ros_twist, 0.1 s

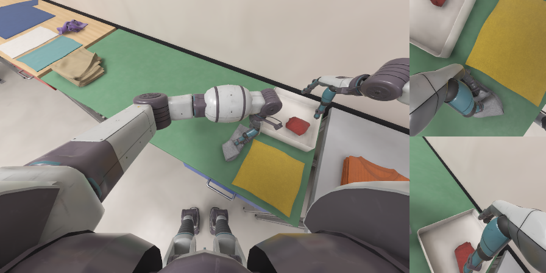R 535 -481 1025, 0 0 -100, 100 1 0, 119, tips 21 -14 152, 30 128 154, 6 130 155. L 412 -177 853, -42 67 -62, -33 52 79, 16, tips 21 -40 154, 30 -76 154, 6 -76 155. Base. Head 0 63. Camera 111 1 1514, 46 0 -89, 0 -100 0

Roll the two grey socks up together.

right_twist: {linear: {x: 0.000, y: 0.000, z: 0.000}, angular: {x: 0.00, y: 0.00, z: 0.00}}
right_gripper: {position: 0.119}
right_thumb: {thumb_x: 0.000, thumb_y: 0.000, thumb_z: 0.000}
right_index: {index_x: 0.000, index_y: 0.000, index_z: 0.000}
right_middle: {middle_x: 0.000, middle_y: 0.000, middle_z: 0.000}
left_twist: {linear: {x: 0.023, y: -0.020, z: 0.066}, angular: {x: -0.27, y: -0.16, z: 0.00}}
left_gripper: {position: 0.023}
left_thumb: {thumb_x: 0.000, thumb_y: 0.030, thumb_z: 0.000}
left_index: {index_x: 0.000, index_y: -0.024, index_z: -0.005}
left_middle: {middle_x: 0.000, middle_y: -0.027, middle_z: 0.001}
cmd_vel: {linear: {x: 0.000, y: 0.000}, angular: {z: 0.00}}
head: {pan: 0.00, tilt: 0.00}
